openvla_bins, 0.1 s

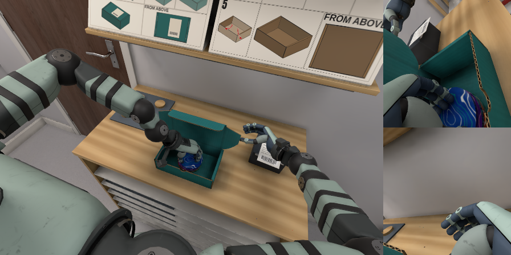R 187 21 663, -88 -5 47, 37 -68 63, 44, tips 13 11 104, 18 67 105, 3 67 105, -10 68 102. L -9 120 696, -2 65 76, -98 13 -14, 37, tips 12 -14 105, 18 -64 105, 3 -64 105, -11 -65 102. Base. Camera 645, 2 -66 -75

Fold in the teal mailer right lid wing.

126 128 128 128 128 128 137 128 128 128 128 128 128 128 128 128 128 128 128 128 128 128 128 128 128 73 128 127 127 128 129 127 128 128 128 128 128 128 128 128 128
